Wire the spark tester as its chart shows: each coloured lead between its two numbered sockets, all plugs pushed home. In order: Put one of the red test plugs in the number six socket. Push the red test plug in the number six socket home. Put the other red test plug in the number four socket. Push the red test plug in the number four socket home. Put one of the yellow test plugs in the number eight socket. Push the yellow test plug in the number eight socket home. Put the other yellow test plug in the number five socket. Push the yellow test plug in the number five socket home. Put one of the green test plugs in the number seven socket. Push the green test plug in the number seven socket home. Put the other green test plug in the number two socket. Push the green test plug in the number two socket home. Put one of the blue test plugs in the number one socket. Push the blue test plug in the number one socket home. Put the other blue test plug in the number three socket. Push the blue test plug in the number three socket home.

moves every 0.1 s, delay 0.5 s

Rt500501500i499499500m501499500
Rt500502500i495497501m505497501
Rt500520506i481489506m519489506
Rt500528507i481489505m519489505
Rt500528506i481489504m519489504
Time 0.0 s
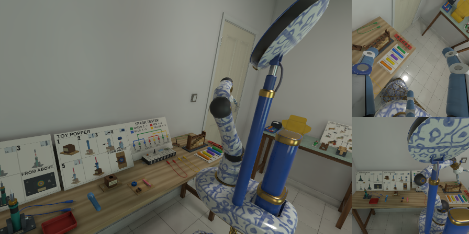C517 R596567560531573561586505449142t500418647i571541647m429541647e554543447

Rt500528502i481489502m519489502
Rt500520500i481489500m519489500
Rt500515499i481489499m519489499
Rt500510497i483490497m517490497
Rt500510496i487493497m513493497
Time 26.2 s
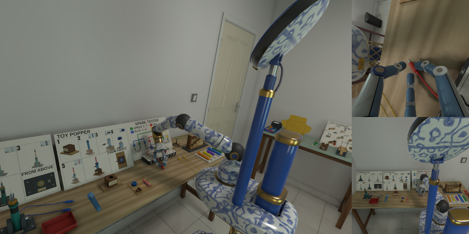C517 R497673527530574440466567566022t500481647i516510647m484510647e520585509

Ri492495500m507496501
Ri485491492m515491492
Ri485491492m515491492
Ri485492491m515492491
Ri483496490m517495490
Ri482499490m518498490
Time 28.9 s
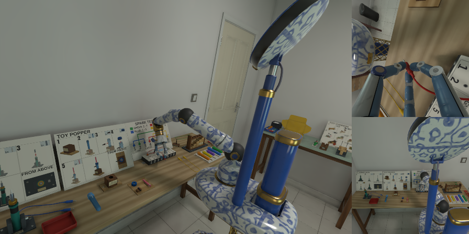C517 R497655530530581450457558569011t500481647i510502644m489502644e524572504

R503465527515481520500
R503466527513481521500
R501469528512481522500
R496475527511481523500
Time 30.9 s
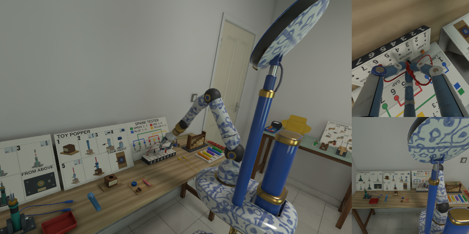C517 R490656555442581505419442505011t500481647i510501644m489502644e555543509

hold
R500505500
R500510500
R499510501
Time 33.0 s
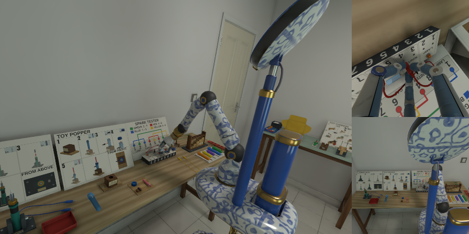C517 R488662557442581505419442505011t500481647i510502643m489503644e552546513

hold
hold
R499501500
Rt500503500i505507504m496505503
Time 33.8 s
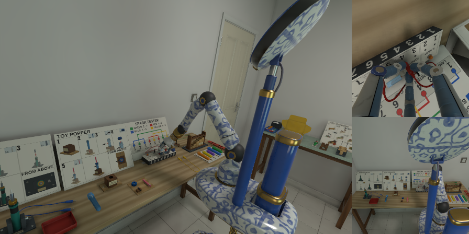C517 R488663557442581505419442505011t500481647i510502643m489503644e551547514

R495494500499499487500m501499499
R497492500498500483500
R498490501498500480500m501499500
R499490501499500479500
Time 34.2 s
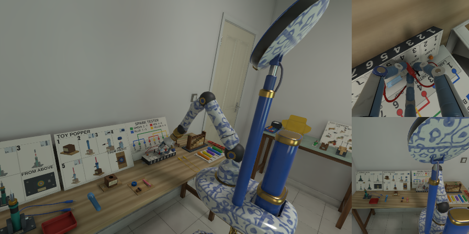C517 R488663557443582505418442506019t500483647i515510647m485509647e551547513

R500491501499500479500t500503499
R500492501499500480500
R500495501499500486500t500499500
R500498500500500494500
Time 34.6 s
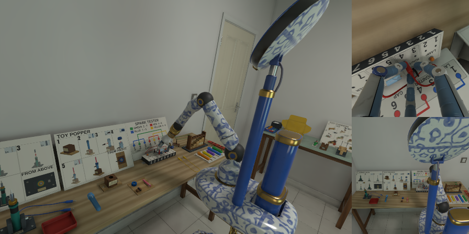C517 R487662557457590502410457506018t500482647i515509647m485509646e546548507

R501499500t500498501
hold
hold
hold
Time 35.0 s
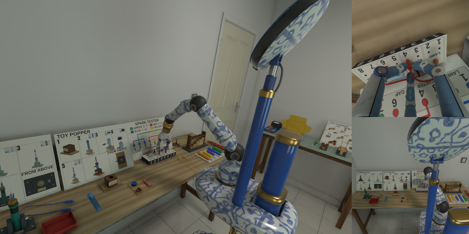C517 R488658557487599500401487506015t500486646i514508647m486509647e534555499

R500499500t500506500i495497500m504497500
R500498501501500500500
Ri495497500m505497500
R500500500t500503499i495497498m504497498
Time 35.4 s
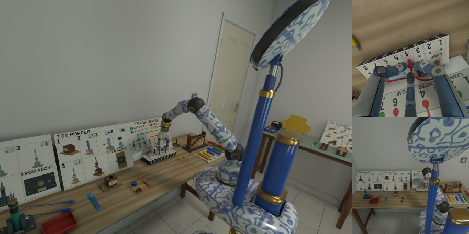C517 R488658557489599500401489506017t500484647i514508647m486509647e534555499

Rt500508496i490494494m510494494
R500501500t500501500i499500500m501499500
R500502500t500499501i501501501e497503498
R500503500m500501501
R500504500
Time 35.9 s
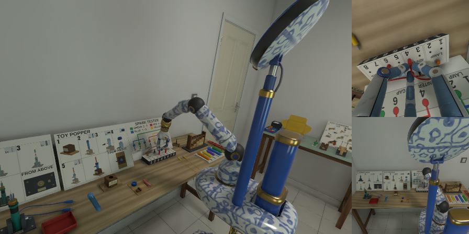C517 R488657557489599501401489506007t500489647i510506647m489506647e534555498

R500504500
R500505500
R500506500
R500508500
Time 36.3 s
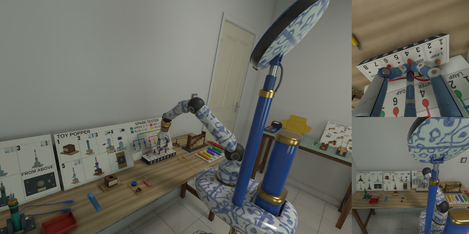C517 R488658557489599501401489506003t500490647i508505647m491505647e533556498

R500509500t500499500m500499500
R500509499m500498500
R500510499i499499500
Ri499498500
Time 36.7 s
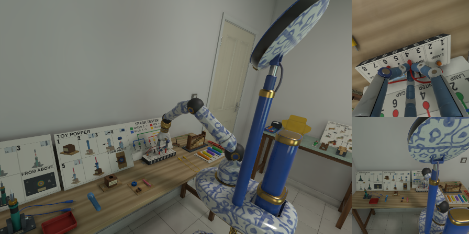C517 R488659557489599501401489506004t500490647i509505647m491506647e533556498

Rm501498500
hold
hold
R500501500t500493501i505501500m495501500
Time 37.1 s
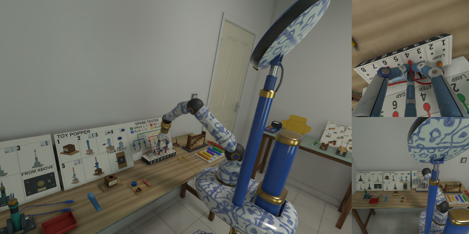C517 R488661557489599501401489506004t500490646i509506647m491506647e533557499

R500497500t500488500i509504499m491503499
R500494500t500488500i510505499m490504499
R500490500t500496500i505504500m495504500
R500489500t500501500i501501500m499502500
R500487500
R500482500i499500500m501500500
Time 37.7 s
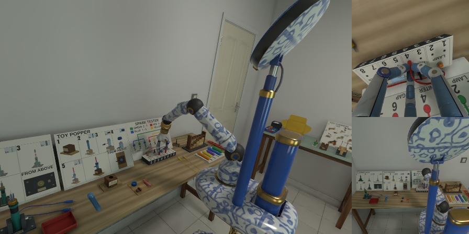C517 R488661557489599501401489506009t500486647i511506647m489506647e533557498

R500476500
R500465501
R500458501e510487492
R500461500
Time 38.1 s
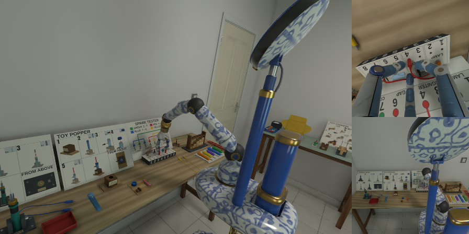C517 R488657557489599501401489506024t500480647i517510646m483510646e534555498

R499471499
R500485500
hold
hold
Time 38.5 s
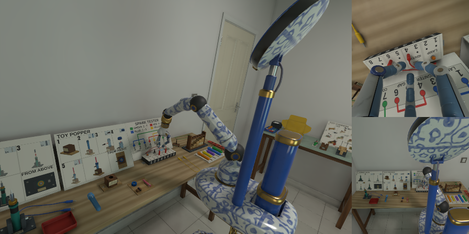C517 R488648557489599501401489506022t500480646i517510646m483510646e537551496

hold
B499498500
B496492498
B492483496
